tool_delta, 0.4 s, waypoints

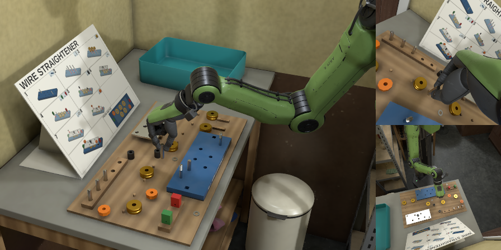R -53 707 966, 0 100 0, -93 0 38, 0, tips 15 36 124, 16 55 125, 7 45 63, -10 43 55. Base. Camera 808, 1 55 83, 100 -2 0

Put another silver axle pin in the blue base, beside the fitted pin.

R462422503500500505501t502512496i502488495m500499500r500500500 B500500500
